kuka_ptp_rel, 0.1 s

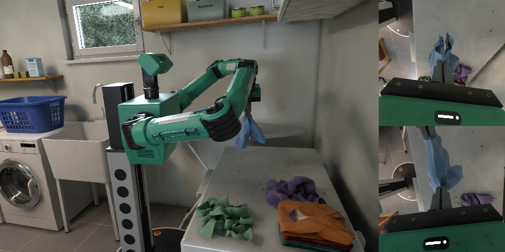R joints 103 27 -72 103 -71 93 -7, 507 -15 282, 1 29 -96, 100 -3 0, 2. L joints 128 39 -104 107 127 -79 -28, 506 108 280, -1 -26 -97, 100 -3 0, 3. Torso joints 555. Base. Camera 508 -1177 551, -22 94 -26, 98 21 -6

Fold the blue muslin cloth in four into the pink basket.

R: GRIP(1.6)
L: GRIP(0.0)
